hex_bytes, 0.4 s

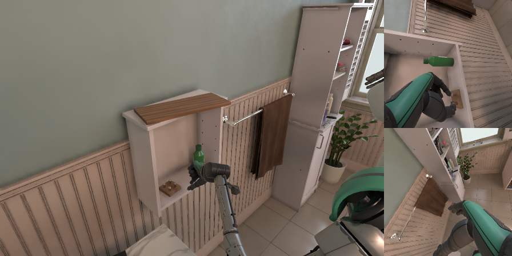R 718 274 940, -77 57 30, 58 41 70, 96, tips 15 -12 123, 21 106 124, 4 106 125, -13 107 122, -28 104 102. L -13 620 735, -63 77 15, -22 0 -97, 12, tips 15 -25 124, 16 -61 124, 6 -43 74, -10 -40 66, -21 -39 59. Camera 704, -1 45 89, 100 2 0

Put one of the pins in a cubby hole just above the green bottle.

8008008008008008000008008008008008008008008008008008008008008008006C36DD95B7A57F3789F797FD7D17F87FC7FA8077FD8017EF800800800800800800
